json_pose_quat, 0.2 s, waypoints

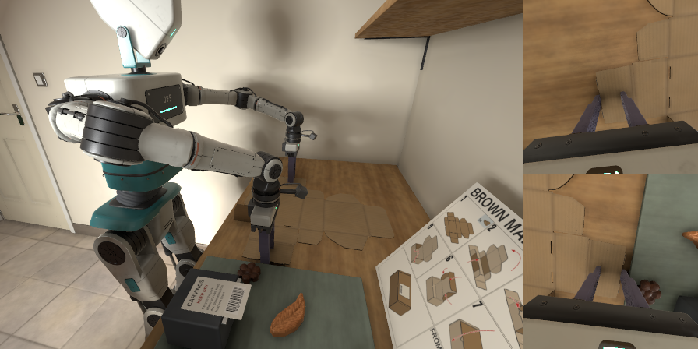R 494 -205 16, 0 6 -100, -6 -100 -6, 47. L 526 286 16, 0 -6 -100, -6 -100 6, 47. Base. Camera 581 -743 493, -17 90 -41, 98 18 -1
{"right": {"position": [0.494, -0.205, 0.016], "rotation": [0.029, -0.999, 0.032, -0.001], "gripper": 0.047}, "left": {"position": [0.526, 0.286, 0.016], "rotation": [0.031, 0.999, -0.032, -0.001], "gripper": 0.047}, "base": [0.000, 0.000, 0.000]}

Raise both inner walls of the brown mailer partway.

{"right": {"position": [0.495, -0.199, 0.028], "rotation": [0.039, -0.999, 0.032, -0.001], "gripper": 0.045}, "left": {"position": [0.526, 0.280, 0.028], "rotation": [0.040, 0.999, -0.032, -0.001], "gripper": 0.045}}
